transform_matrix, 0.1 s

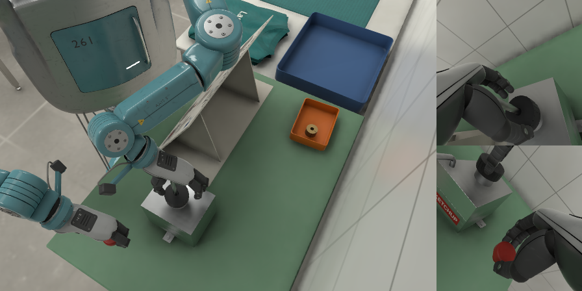R 498 -165 112, 0 0 -100, 72 70 0, 31, tips 15 25 124, 23 71 125, 6 71 125. L 495 11 159, 1 0 -100, -53 -85 0, 64, tips 19 -7 124, 24 -86 125, 7 -86 126. Base. Camera 798 -51 840, -46 24 -85, 48 88 -1
right matrix: -0.697 0.717 -0.003 0.498 0.717 0.697 0.002 -0.165 0.004 -0.001 -1.000 0.112; gripper: 0.031; thumb: 0.015 0.025 0.124; index: 0.023 0.071 0.125; middle: 0.006 0.071 0.125
left matrix: 0.847 -0.532 0.012 0.495 -0.532 -0.847 -0.003 0.011 0.011 -0.004 -1.000 0.159; gripper: 0.064; thumb: 0.019 -0.007 0.124; index: 0.024 -0.086 0.125; middle: 0.007 -0.086 0.126
base: 0.000 0.000 0.000

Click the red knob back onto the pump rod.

right gripper: 0.016; thumb: 0.017 0.059 0.111; index: 0.021 0.051 0.119; middle: 0.006 0.054 0.118
left matrix: 0.835 -0.550 -0.003 0.495 -0.550 -0.835 0.000 0.004 -0.002 0.001 -1.000 0.155; gripper: 0.061; thumb: 0.023 -0.010 0.124; middle: 0.007 -0.085 0.126
